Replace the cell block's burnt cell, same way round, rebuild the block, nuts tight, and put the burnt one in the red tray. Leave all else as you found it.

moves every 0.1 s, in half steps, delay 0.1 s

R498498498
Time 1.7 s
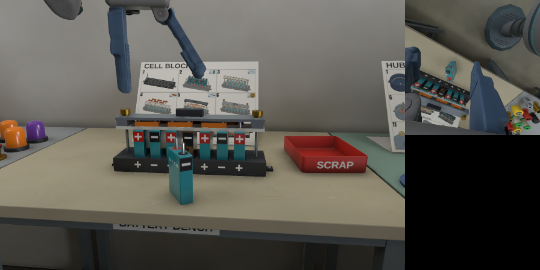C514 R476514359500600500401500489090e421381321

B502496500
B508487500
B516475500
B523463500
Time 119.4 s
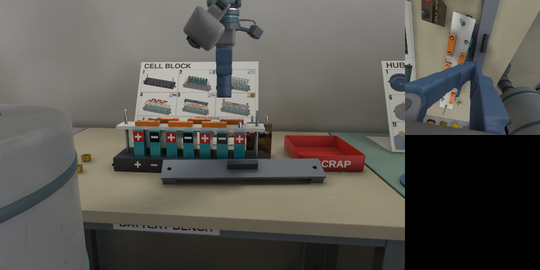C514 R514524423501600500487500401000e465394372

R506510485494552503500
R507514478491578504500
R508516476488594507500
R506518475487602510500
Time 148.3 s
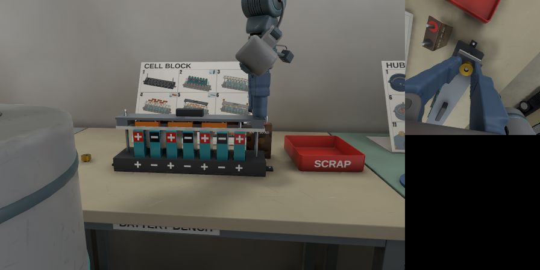C514 R535537430500600499498499400024e481410380

R486496502502618500500
R487496505500618500500
R488496508500618500500
R492494509501618499500
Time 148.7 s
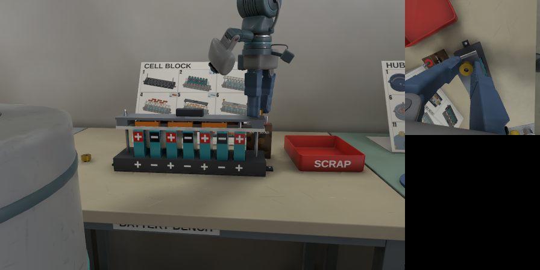C514 R533537431500600499422499438024e480410381

R494494510501616498500
R497494509500616500500
R499494510502618500500
R503494510502618498500
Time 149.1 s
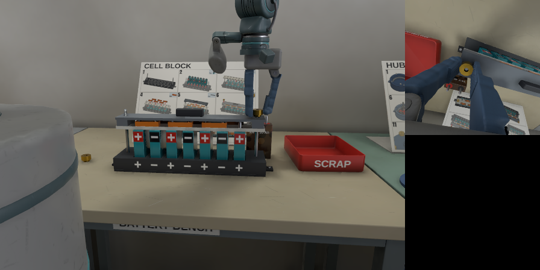C514 R532537433499600499402500520024e479410382

R505494509499618498500
R509494507502618499500
R510494505500616497500
R511494502499616497500
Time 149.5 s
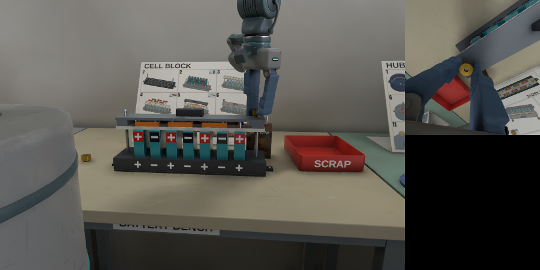C514 R533537435499600500453500588024e480412383

R511494500501618498500
R513494496498618498500
R512494493498616498500
R510494491498616499500
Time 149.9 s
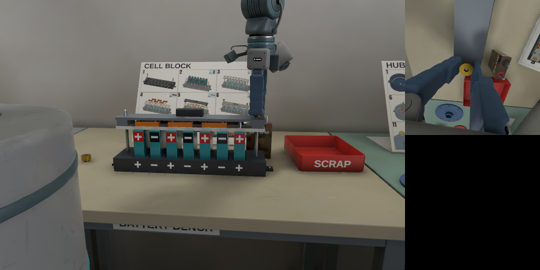C514 R536537436500600500538500593024e481413383

R510494488497618499500
R507494486497618500500
R504494485497616500500
R501494483497616501500
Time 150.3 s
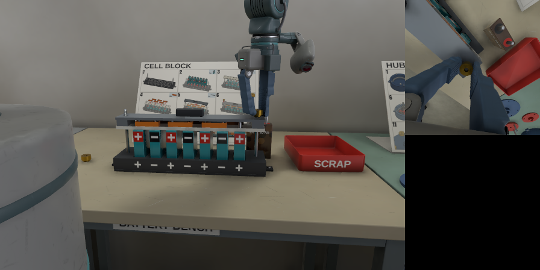C514 R538537434500600501595500530024e482413382

R497494483498614502500
R496494486498596502500
R495494489498572502513
R497494493498540501500
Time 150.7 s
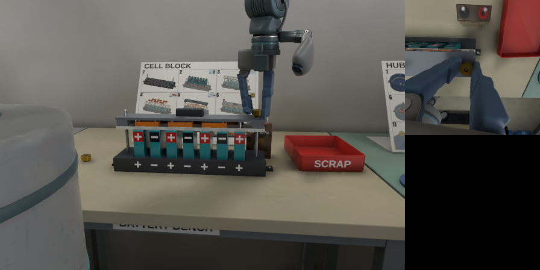C514 R538537431500600500590500456024e482412381

R497494495
hold
R499498498501490502500
R502500503501450502500
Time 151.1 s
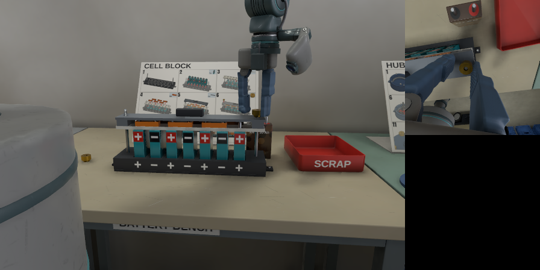C514 R538537431500600500584500446037e482412381

R506498506500408500500
R505498511500386500500
R499496513500382500500
R494498512502382500500
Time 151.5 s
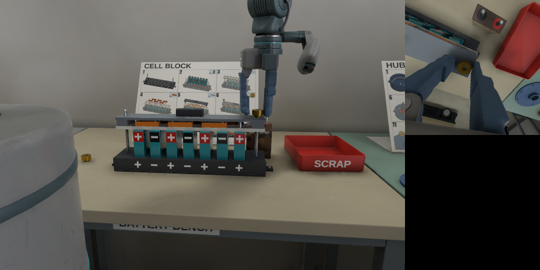C514 R539537433500600500599501511037e483414382

R491496512502382499500
R488496510501382498500
R485496509500384500500
R484496505501384502500
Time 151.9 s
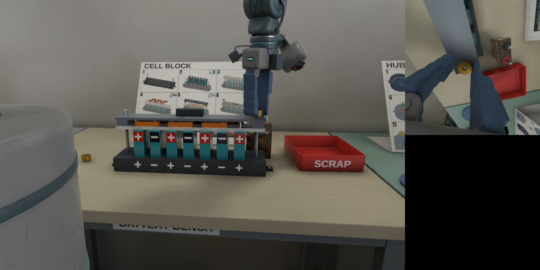C514 R537537436500600499555500584037e482414383

R483498502503382501500
R483496496502382500500
R482496492500384500500
R483496491500384500500
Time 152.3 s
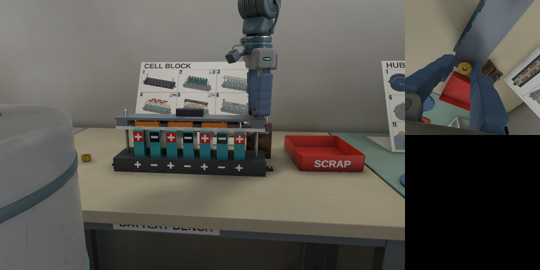C514 R534537436500600500471500596037e480413384

R485498489500382500500
R489498485502382501500
R490496482501384502500
R494496481500384500500
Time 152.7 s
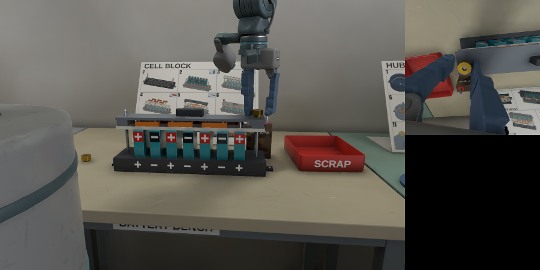C514 R531537434500600500408500539037e479411383

R499498482500382500500
R501498482500382500500
R505498483500382500500
R508496486500382500500
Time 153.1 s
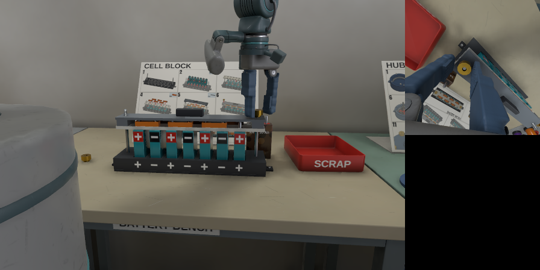C514 R531537431500600501411500454037e479409381

R511496488498384499500
R513496490499384499500
R512498493500386500500
R510498499500404500500
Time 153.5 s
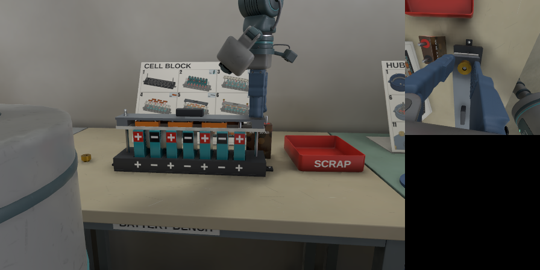C514 R534537429500600500478500403037e480409380

R506498503500428500463
R502496504500460500500
hold
hold
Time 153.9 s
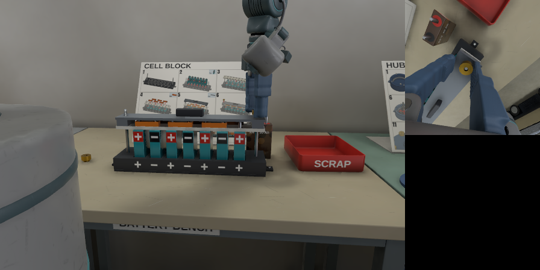C514 R536537430499600500522500402031e481411380

hold
hold
hold
hold
R493498496502548498500
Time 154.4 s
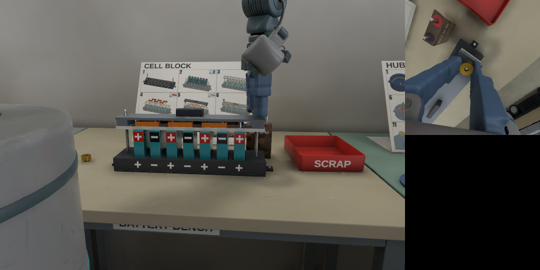C514 R536537430500600499522499402024e481411380

R488498497502598498500
R486498499502618500500
R486498502502618500500
R489498504500616500500
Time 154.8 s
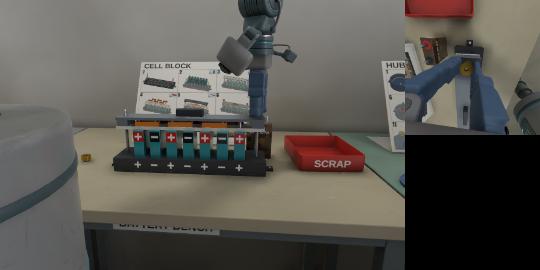C514 R534537430500600499455500411024e480410380

R490498506501616502500
R492498508501618501500
R495498508502618501500
R497498509502618501500
